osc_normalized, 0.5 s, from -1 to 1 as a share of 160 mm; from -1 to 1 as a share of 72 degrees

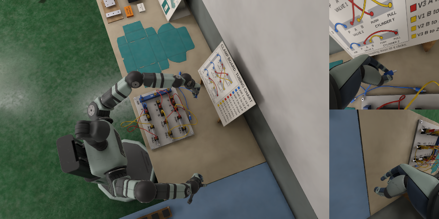R 497 -344 940, 63 -38 -67, -18 78 -60, 13, tips 13 22 105, 13 58 106, 5 36 62, -8 34 56. L 650 160 957, -16 -41 -90, -83 -44 35, 2, tips 13 -29 105, 13 -50 106, 6 -37 55, -8 -36 48. Base. Camera 316 -376 2408, 8 33 -94, 94 -33 -4

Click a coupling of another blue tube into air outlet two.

[0.000, -0.003, -0.001, 0.000, 0.000, 0.000, 0.67, 0.000, 0.000, 0.000, 0.000, 0.000, 0.000, 0.000, 0.000, 0.000, 0.000, 0.000, 0.000, -0.349, 0.491, 0.004, 0.235, 0.296, 0.309, 1.00, 0.006, -0.016, -0.008, 0.002, 0.013, -0.007, 0.000, 0.000, -0.010, 0.000, 0.000, 0.000, 0.000, 0.000, 0.000]
